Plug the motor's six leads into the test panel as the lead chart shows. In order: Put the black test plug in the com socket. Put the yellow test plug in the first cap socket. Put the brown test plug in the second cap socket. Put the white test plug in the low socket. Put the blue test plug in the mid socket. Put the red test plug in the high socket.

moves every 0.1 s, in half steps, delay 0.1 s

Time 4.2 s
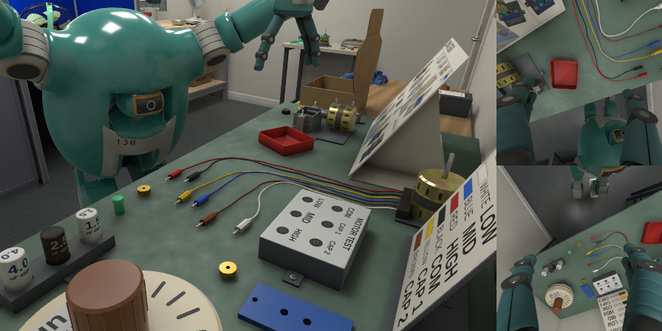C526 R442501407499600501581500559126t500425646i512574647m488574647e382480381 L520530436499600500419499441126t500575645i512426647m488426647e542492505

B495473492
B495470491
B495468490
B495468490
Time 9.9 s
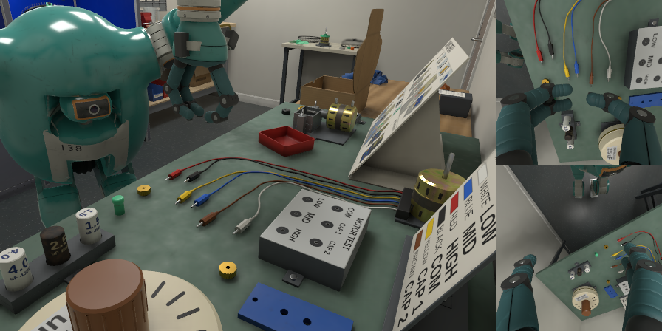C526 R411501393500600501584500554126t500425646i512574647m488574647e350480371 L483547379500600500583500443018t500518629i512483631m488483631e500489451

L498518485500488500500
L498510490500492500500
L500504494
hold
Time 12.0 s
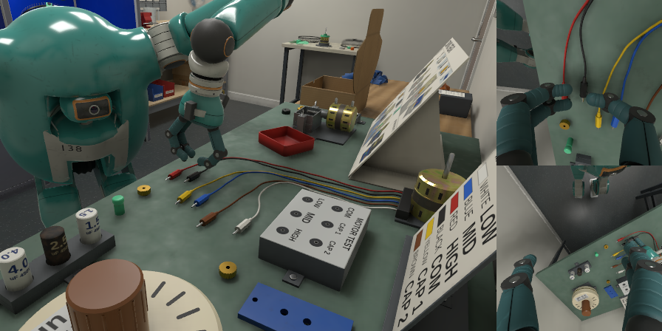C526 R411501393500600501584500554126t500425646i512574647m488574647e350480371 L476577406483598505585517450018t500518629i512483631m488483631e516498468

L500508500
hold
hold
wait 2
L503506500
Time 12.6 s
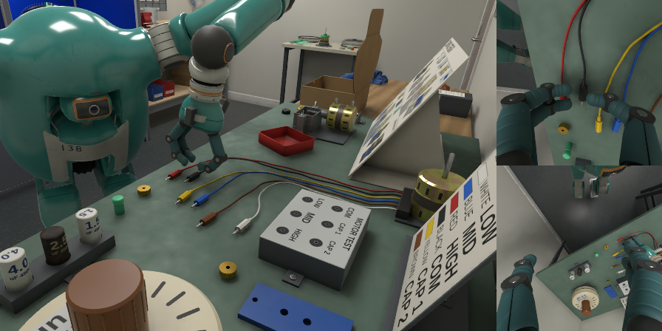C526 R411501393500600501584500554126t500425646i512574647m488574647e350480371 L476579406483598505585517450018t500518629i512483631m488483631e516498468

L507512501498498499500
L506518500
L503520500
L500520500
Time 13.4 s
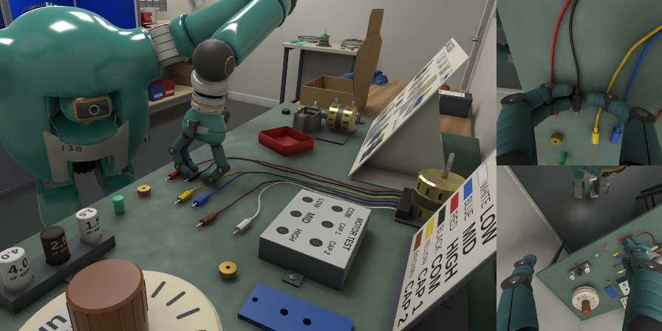C526 R411501393500600501584500554126t500425646i512574647m488574647e350480371 L478584405487599501586512450018t500518629i512483631m488483631e517500468

L509506492489500482500e490482496
L507504495492500488500
hold
hold
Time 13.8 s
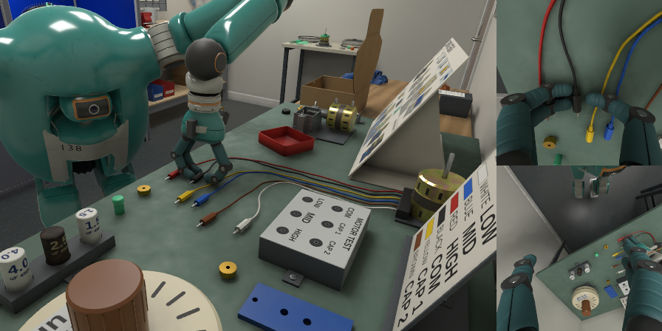C526 R411501393500600501584500554126t500425646i512574647m488574647e350480371 L480585404496600496586502449018t500518629i512483630m488483631e515498467

L500502500t500496500i500504500m500504500
Lt500495500m500505500
Li500504500m500505500
Lt500497501i500504501m500505500
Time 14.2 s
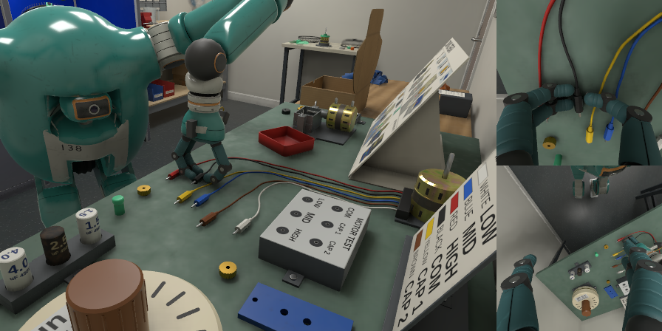C526 R411501393500600501584500554126t500425646i512574647m488574647e350480371 L480585404496600496586502449010t500514629i512486630m488487631e515498467

Lt500500501i500504501m500505500
Lt500502500i500499501m500501500
Lt500498498i500501499m500503498
Lt500495497i500503498m500504497
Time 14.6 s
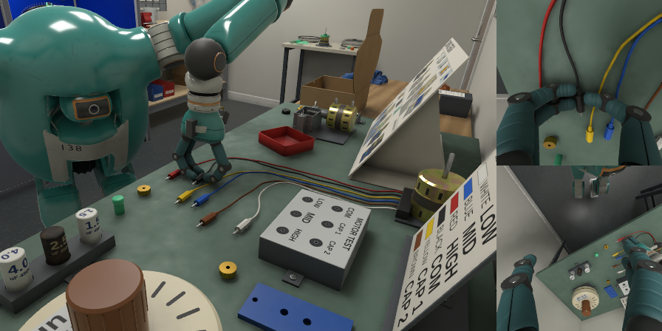C526 R411501393500600501584500554126t500425646i512574647m488574647e350480371 L480585404496600496586502449009t500515629i512488630m488489631e515498467

Lt500494497i500504498m500505497
hold
hold
L500494500t500492495i500506497m500507496
L500484500t500487492i500510495m500511494
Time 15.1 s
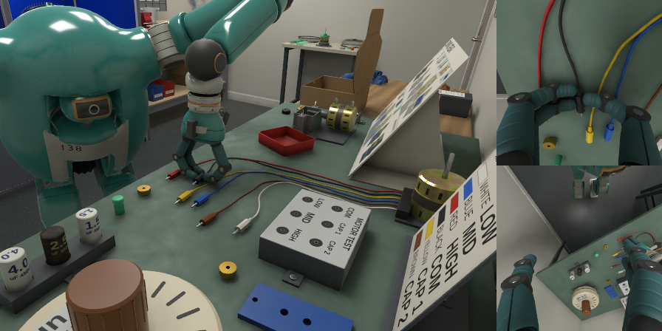C526 R411501393500600501584500554126t500425646i512574647m488574647e350480371 L480585404496600496586502449007t500513629i512489630m488489630e515498467

L501468498t500486491i500511494m500512493
L505458497501500498500t500486491i500511494m500513493
L508454494504506493500
L512454489508512485500
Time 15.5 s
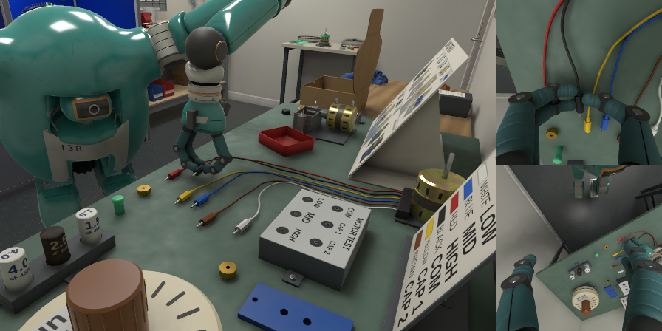C526 R411501393500600501584500554126t500425646i512574647m488574647e350480371 L481578404497600497586501449005t500512628i512490629m488490630e515495469

L513458485511516478500t500486491i500511494
L516464482512518474500e475488462
L520470480514520472500e476494461
L524474481514520472500
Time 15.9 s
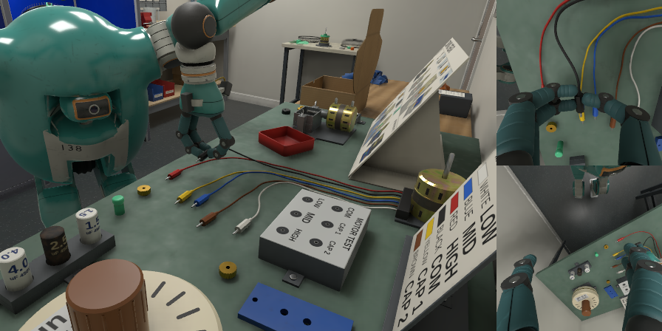C526 R411501393500600501584500554126t500425646i512574647m488574647e350480371 L485569401513599504578492438005t500512628i512490629m488490630e509492461

L524476481514520472500
L524480481514520472500
L526482480512522471500
L527484478512522471500
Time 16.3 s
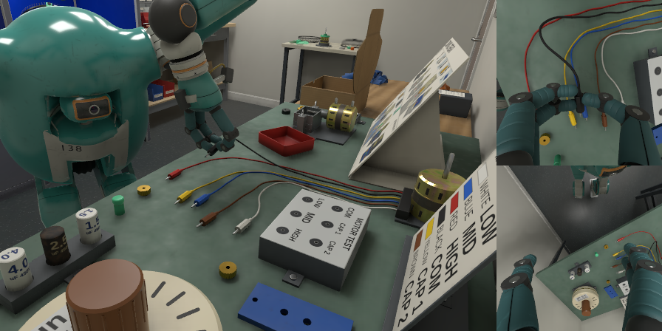C526 R411501393500600501584500554126t500425646i512574647m488574647e350480371 L491564397535593510565484425005t500512628i512490629m488490630e503489454

L528486477514520472500
L530486478514520472500
L531488477514520472500
L531490477512520471500
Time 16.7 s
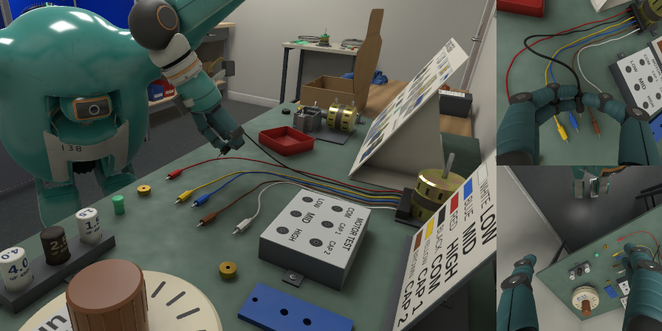C526 R411501393500600501584500554126t500425646i512574647m488574647e350480371 L498561392555583512548480414005t500512628i512490629m488490630e497489447

L533492478512522471500
L533492478514522472500
L534494476514520472500
L534494476512520474500e479500482
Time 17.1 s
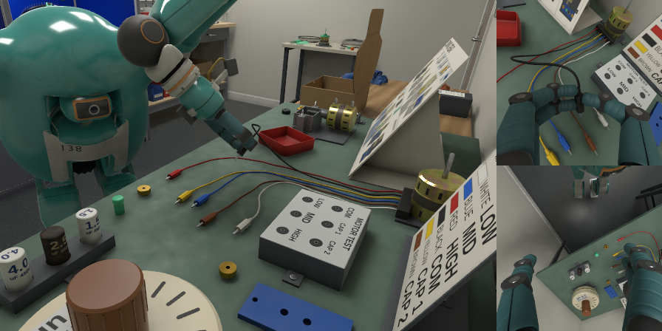C526 R411501393500600501584500554126t500425646i512574647m488574647e350480371 L505559386573568509529481406005t500512628i512490629m488490630e492490442

L535496478512522474500
L535496478512522471500e495514485
L535498478514520472500e506524487
L537500476514520472500e502518489
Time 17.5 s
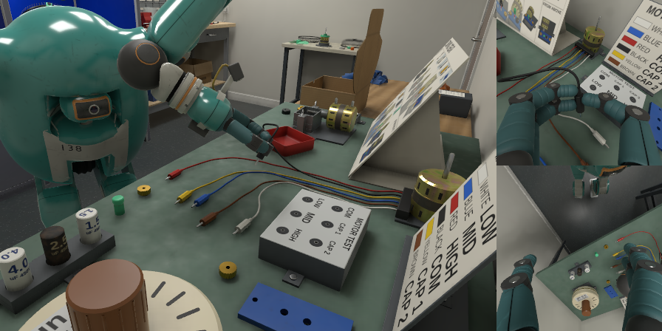C526 R411501393500600501584500554126t500425646i512574647m488574647e350480371 L513558381586551502510486401005t500512628i512490629m488490630e491492439

L538500478512522471500e498514487
L538500478511522472500e507518492
L538502478512520474500e515526495
L540504479514520472500e511524494
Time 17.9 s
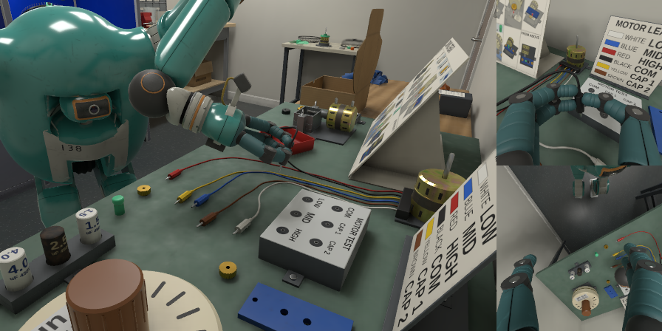C526 R411501393500600501584500554126t500425646i512574647m488574647e350480371 L522557376594532492493496400005t500512628i512490629m488490630e492497437

L540504479514522472500e510520495
L540508479514522472500e520528499
L541510480512520474500e520528499
L544512480512520474500
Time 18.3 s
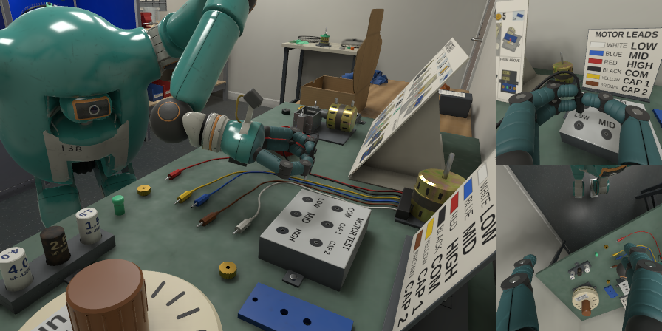C526 R411501393500600501584500554126t500425646i512574647m488574647e350480371 L531558371597513479478509403005t500512628i512490629m488490630e495502436

L540516482507514482500
L534520485504506493500e515530498
L524518491e520528504
L513514498e516522503
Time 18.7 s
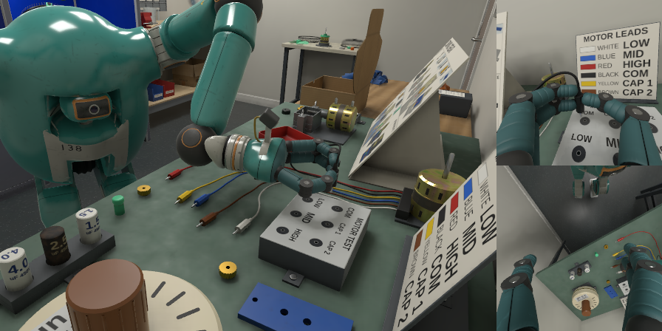C526 R411501393500600501584500554126t500425646i512574647m488574647e350480371 L539562367596504472471517406005t500512628i512490629m488490630e498508436

L503508500e509512502
hold
hold
L500500500
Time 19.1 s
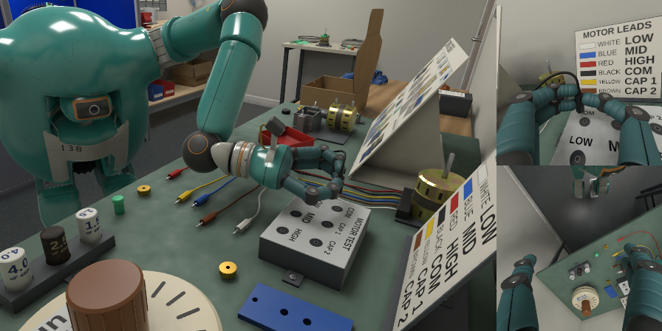C526 R411501393500600501584500554126t500425646i512574647m488574647e350480371 L540563367596504471471516406005t500512628i512490629m488490630e499509436

hold
hold
L502504494497500500500
L505506491495500503500
L502508494
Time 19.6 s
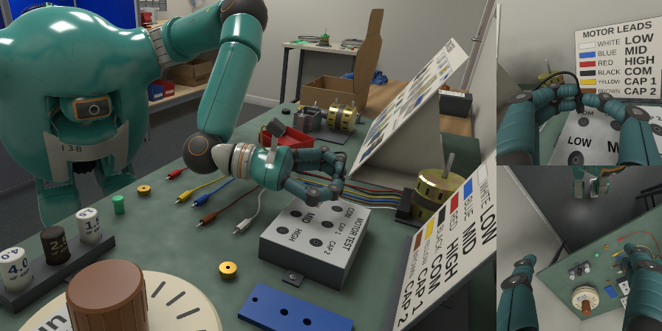C526 R411501393500600501584500554126t500425646i512574647m488574647e350480371 L541564366596505471471514405005t500512628i512490629m488490630e499511436

L501510498
L500510500
L500510500
L500510500
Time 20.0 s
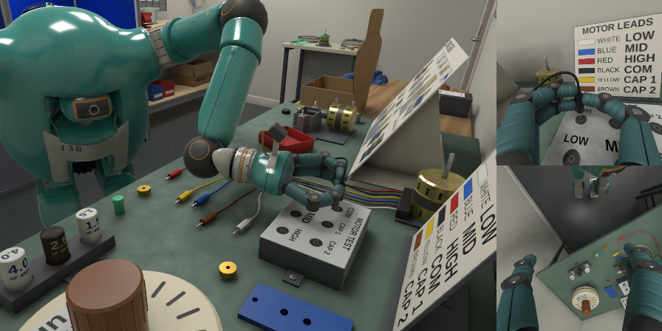C526 R411501393500600501584500554126t500425646i512574647m488574647e350480371 L541566365596505471471514405005t500512628i512490629m488490630e499512435

L500510500
L500510500
L500510500
L500508500
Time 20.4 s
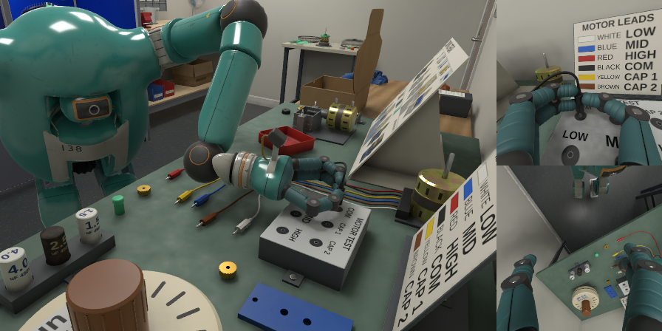C526 R411501394500600501584500554126t500425646i512574647m488574647e350480371 L541568365596505471471514405005t500512628i512490629m488490630e499513434

hold
hold
L500510500
L500516500
L500516500
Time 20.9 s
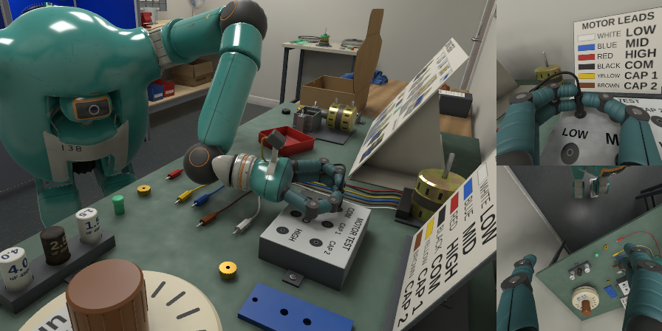C526 R411501394500600501584500554126t500425646i512574647m488574647e350480371 L541569365596505471471514405005t500512628i512490629m488490630e499514434

L500518500
L503522500
L503524500
L500522500
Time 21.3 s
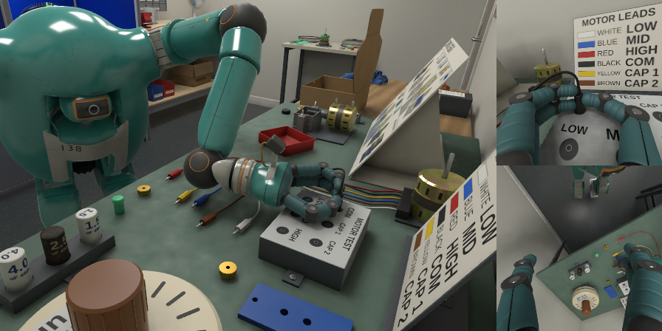C526 R411501394500600501584500554126t500425646i512574647m488574647e350480371 L541570365596504472471513405005t500511628i512490629m488489630e499516434

L500526500
hold
L501526498
hold
hold
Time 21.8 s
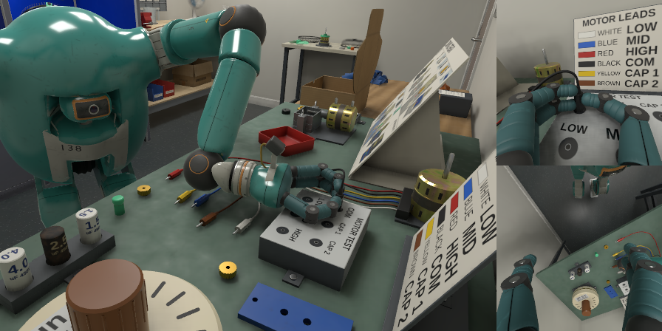C526 R411501394500600501584500554126t500425646i512574647m488574647e350480371 L541571365596504472471513405004t500511628i512490629m488489630e499516433

L500514500
L500506500
L501502498
L501500498
hold
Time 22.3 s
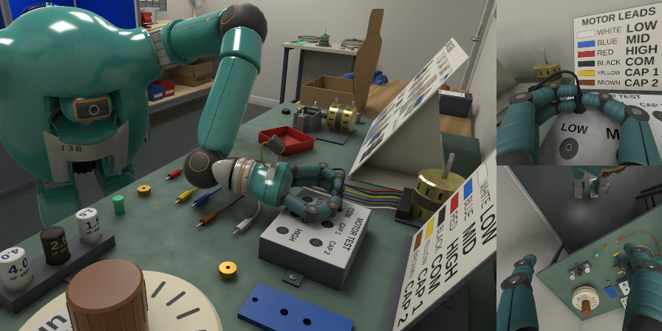C526 R411501393500600501584500554126t500425646i512574647m488574647e350480371 L541570365596505471471514405004t500511629i512490629m488490630e500515434

hold
Lt500488492i500510495m500512494
Lt500495496i500504498m500505497
Lt500504500i500496501m500497500
Lt500507501i500493501m500494500
Lt500507501i500493501m500493500
Li500494501
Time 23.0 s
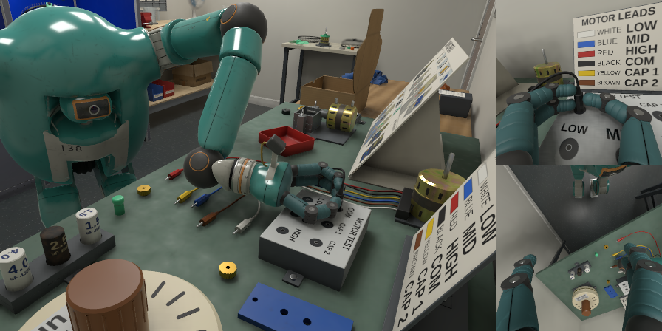C526 R411501393500600501584500554126t500425646i512574647m488574647e350480371 L541571365596505471471514405013t500516629i512486630m488486630e499515434

Lt500501500i500498500m500498500
hold
Li500501500
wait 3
L495500503
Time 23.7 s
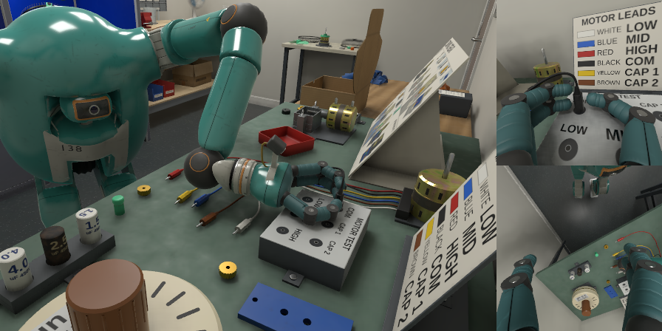C526 R411501393500600501584500554126t500425646i512574647m488574647e350480371 L541570365596505471471514405018t500518629i512483631m488482630e499515434

L489500504
L479496506
L468494509499500502500
L460492513492498506500
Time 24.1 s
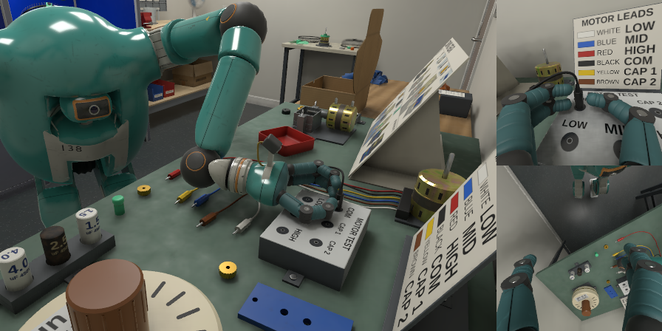C526 R411501393500600501584500554126t500425646i512574647m488574647e350480371 L538570366596505471471514405018t500518629i512483631m488482630e499514434

L456490514485498514500
L453486515480496520500
L453484515476494524500e499474510
L453484515473494527500e502476513
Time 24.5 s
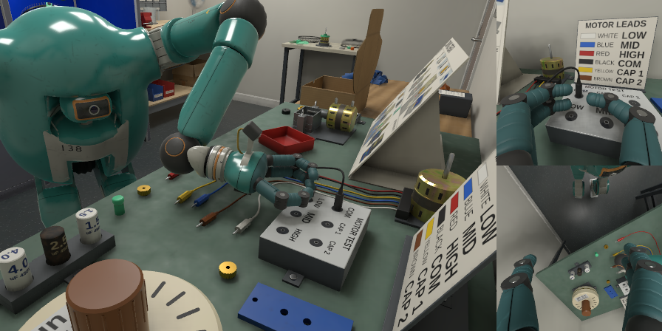C526 R411501393500600501584500554126t500425646i512574647m488574647e350480371 L528567370595513472472499404018t500518629i512483631m488482630e499510435

L453484515475494529500
L456486514477494530500
L458488514478494528500
L460488513479494530500
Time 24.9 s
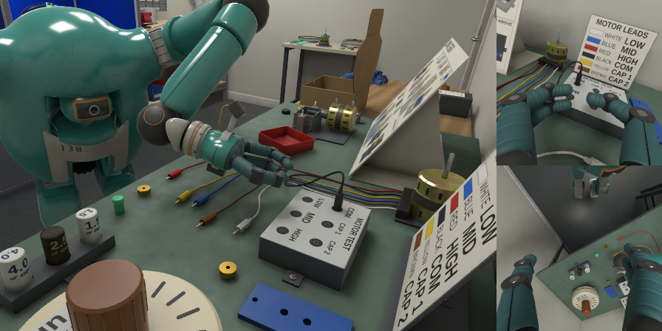C526 R411501393500600501584500554126t500425646i512574647m488574647e350480371 L517564373592528473479476405018t500518629i512483631m488482630e501506439

L460488513481494531500
L460488513481492531500
L460492513482492532500
L461494514485490532500
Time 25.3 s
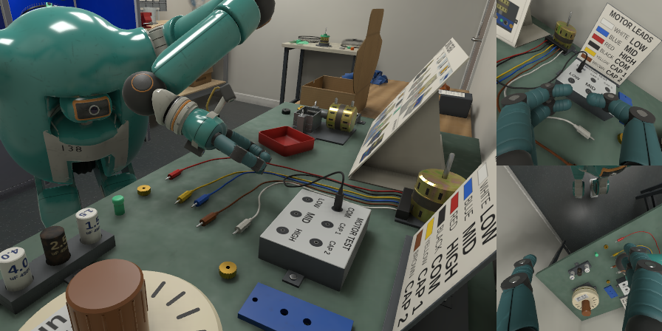C526 R411501393500600501584500554126t500425646i512574647m488574647e350480371 L508562376585545472492458409018t500518629i512483631m488482630e504504443

L461494514487488533500
L463494512488488535500e508490515
L464496511489488533500
L465496512491486532500
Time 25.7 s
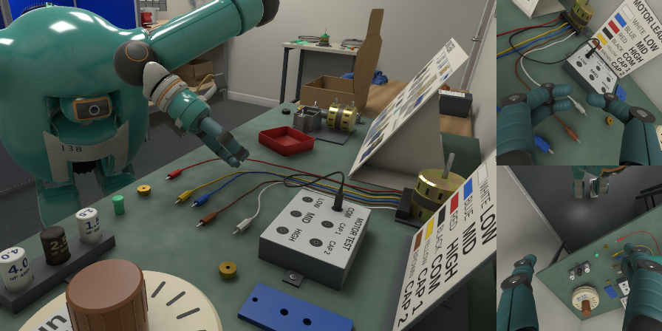C526 R411501393500600501584500554126t500425646i512574647m488574647e350480371 L499561379573563473512450414018t500518629i512483631m488482630e506502447

L465500512492484533500
L470500511492482533500
L471502509494480532500
L470504511495480533500
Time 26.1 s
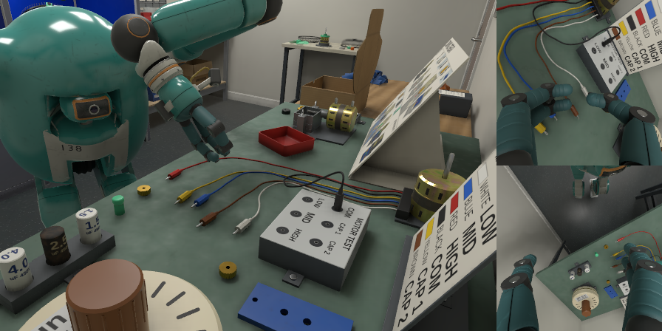C526 R411501393500600501584500554126t500425646i512574647m488574647e350480371 L492561382559577478535451420018t500518629i512483631m488482630e508503448

L472506510495480533500
L474508509495478530500
L475508507496476529500
L476510509496476529500e506506505
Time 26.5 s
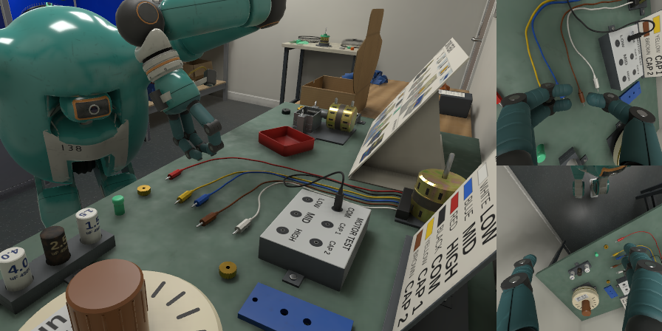C526 R411501393500600501584500554126t500425646i512574647m488574647e350480371 L485563384543589483558459429018t500518629i512483631m488482630e510505450

L479514508496476529500e509504511
L481516507495476527500e512510511
L481520507495474527500
L483526507496474526500
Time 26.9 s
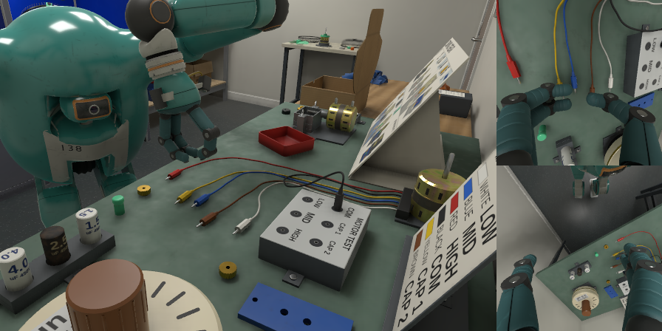C526 R411501394500600501584500554126t500425646i512574647m488574647e350480371 L480566386526596487577471443018t500518629i512483631m488482630e512507452

L485532505497476524500
L489540504497484516500
L495544503
L497536503
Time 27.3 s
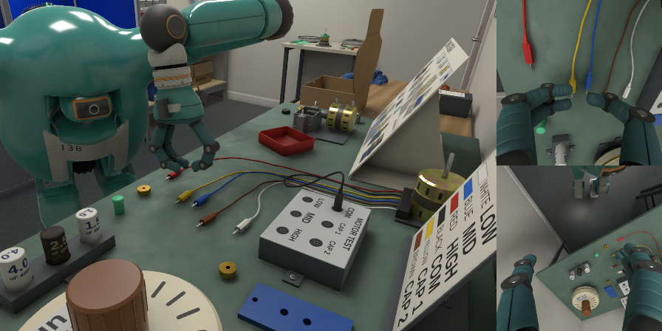C526 R411501393500600501584500554126t500425646i512574647m488574647e350480371 L476574387514598488588482456018t500518629i512483631m488482630e515512453

L497522500
L500510500
hold
hold
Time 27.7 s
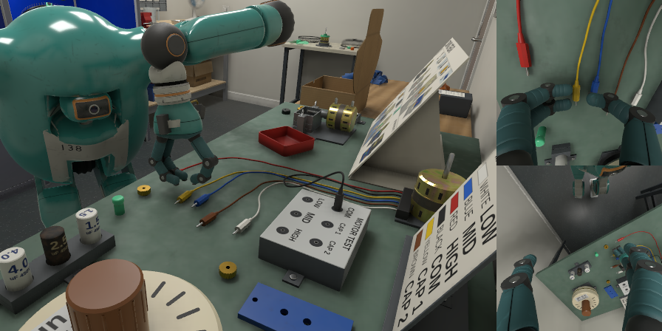C526 R411501393500600501584500554126t500425646i512574647m488574647e350480371 L476578387514598488588482456018t500518629i512483631m488482630e515514452

hold
hold
L498506499502500501500
L496514499
L496520499
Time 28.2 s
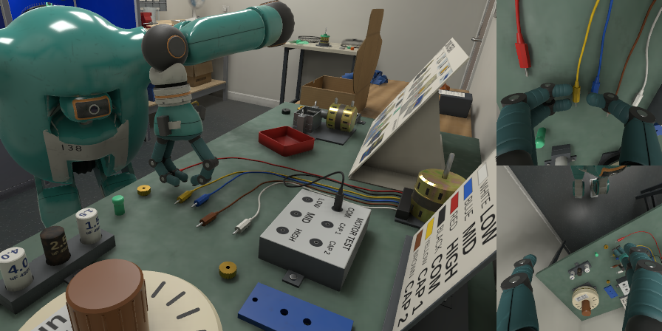C526 R411501393500600501584500554126t500425646i512574647m488574647e350480371 L476579387513598488588483456018t500518629i512483631m488482630e515515452

L497522500
L500520500
L500514500
L497510503502500504500
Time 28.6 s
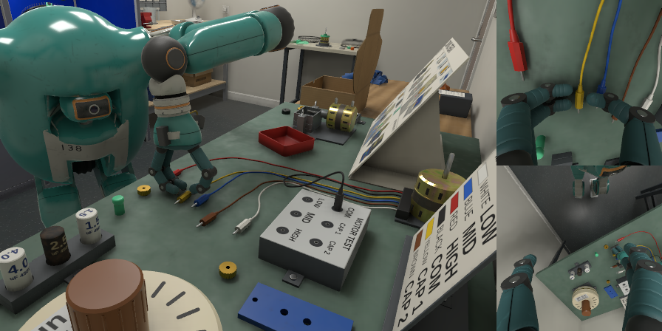C526 R411501393500600501584500554126t500425646i512574647m488574647e350480371 L476583387513598488588483456018t500518629i512483631m488482630e515517451

L493506505503500508500
L490502505503500508500
L489502504505500510500
L489504504505500512500
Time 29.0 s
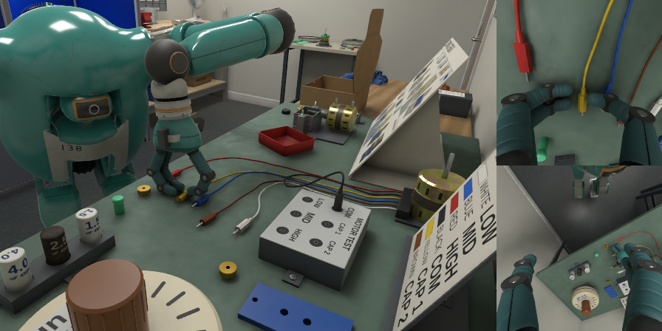C526 R411501393500600501584500554126t500425646i512574647m488574647e350480371 L474584388507599491589489456018t500518629i512483631m488482630e516518452

L490508505507500514500
L495506503505500510500t500500501
hold
Li500498501
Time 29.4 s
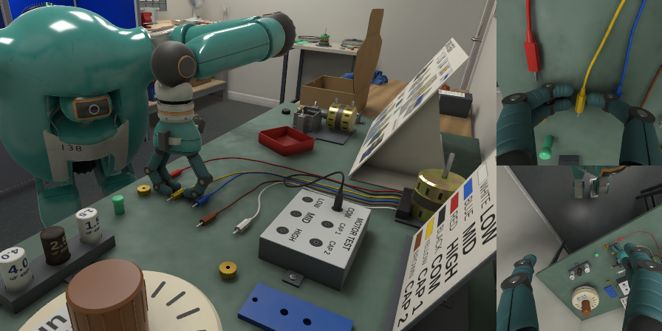C526 R411501393500600501584500554126t500425646i512574647m488574647e350480371 L472585388500600494590497456018t500518630i512485630m488482630e516519452

Lt500496500i500503501m500504500
Lt500495500i500504501m500505500
Lt500495500m500505500
Lt500496500i500504501m500505500
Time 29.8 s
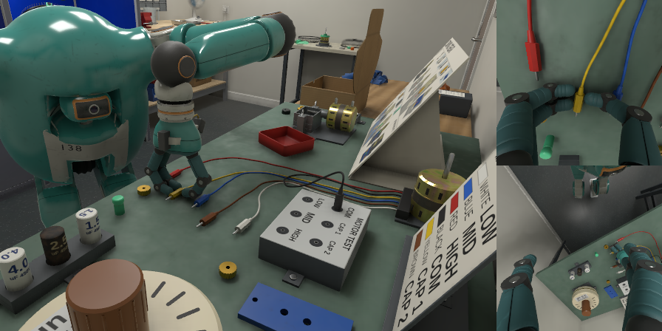C526 R411501393500600501584500554126t500425646i512574647m488574647e350480371 L472585389500600494590497456010t500514630i512488630m488486631e516519452

Lt500502500i500504501m500500499
Li500504501m500499500
Lt500499498i500499500m500502499
Lt500495497i500500499m500504499
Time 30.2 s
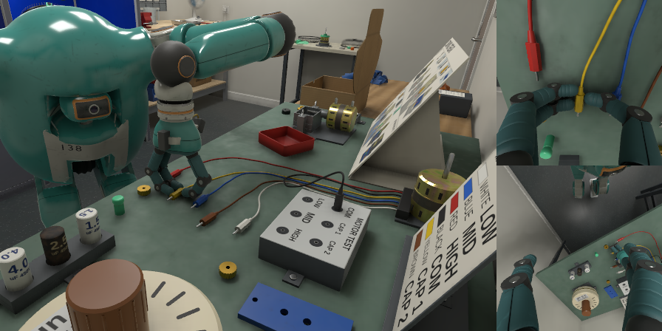C526 R411501393500600501584500554126t500425646i512574647m488574647e350480371 L472585389500600494590497456010t500516630i512491630m488487631e516519452

Lt500493497i500501499m500505498
hold
hold
Li500503499m500505498
hold
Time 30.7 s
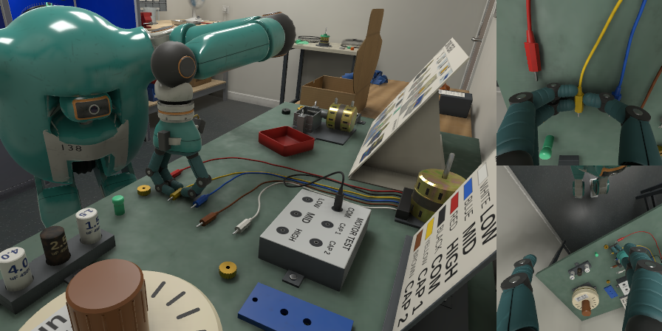C526 R411501393500600501584500554126t500425646i512574647m488574647e350480371 L472585388500600494590497456007t500513629i512490630m488488630e516519452

hold
L500494500t500492495i500506497m500507496
L500484500t500487492i500510495m500511494
L501468498t500485490i500511494m500513493
